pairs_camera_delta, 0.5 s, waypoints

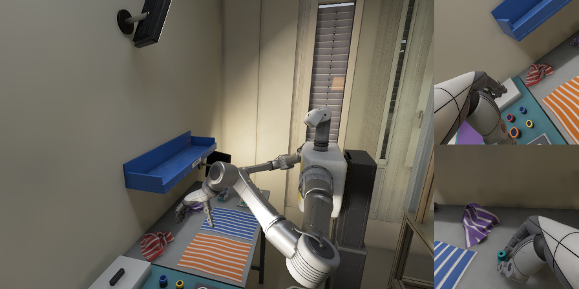R 30 367 1641, -24 91 -33, -93 -12 35, 5, tips 16 35 134, 17 64 135, 7 48 68, -11 46 61. L -75 281 895, 1 96 28, 95 8 -31, 104, tips 9 10 133, 25 -112 135, 7 -113 135, -11 -113 131. Base. Camera 831, -1 -96 -28

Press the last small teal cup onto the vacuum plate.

R: position x=-1 y=-7 z=-3 rotation rx=+16.0 ry=+2.0 rz=-6.4 grip=-5 thumb thumb_x=+1 thumb_y=+9 thumb_z=-3 index index_x=+2 index_y=-10 index_z=-3 middle middle_x=+0 middle_y=+0 middle_z=+0 ring ring_x=+0 ring_y=+0 ring_z=+0 | L: position x=+0 y=+0 z=+0 | base forward=+0 left=+0 turn_left=+0.0
